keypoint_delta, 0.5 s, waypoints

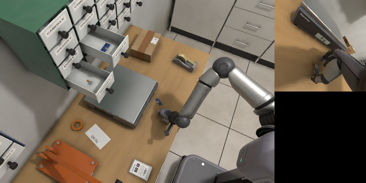R 155 1042 407, -1 100 1, -56 -1 83, 17, tips 14 19 91, 14 60 91, 5 37 62, -9 34 55. Camera 1052, 1 87 49, 100 -1 0

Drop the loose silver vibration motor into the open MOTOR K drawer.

R501513500502500497497499504t500500500i500501500m500500500r500500500
